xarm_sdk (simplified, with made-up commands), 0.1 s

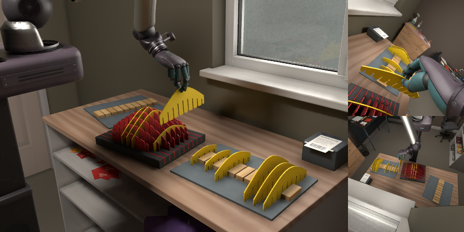R 520 -42 258, 2 -18 -98, 12 -98 18, 0, tips 15 40 124, 23 53 125, 6 54 125, -10 43 56, -22 42 51. Base. Camera -290 -931 632, 61 70 -37, 74 -67 -4
arm.set_servo_cartesian([520.0, -41.5, 258.3, 169.8, -0.1, 6.7])
arm.set_gripper_position(0)
arm.move_thumb(14.5, 40.0, 123.7)
arm.move_index(23.3, 53.1, 125.0)
arm.move_middle(5.9, 53.7, 124.9)
arm.move_ring(-10.1, 43.2, 55.8)
arm.move_little(-22.0, 41.8, 50.7)
base.move(0.0, 0.0, 0.0)

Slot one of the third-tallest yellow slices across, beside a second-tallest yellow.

arm.set_servo_cartesian([511.5, 29.0, 272.6, 171.3, -0.1, 7.7])
arm.set_gripper_position(1)
arm.move_thumb(16.8, 51.4, 119.5)
arm.move_index(22.2, 47.3, 123.1)
arm.move_middle(5.5, 48.7, 121.9)
arm.move_ring(-10.2, 43.4, 55.7)
arm.move_little(-21.7, 41.8, 50.6)
base.move(0.0, 0.1, 0.0)
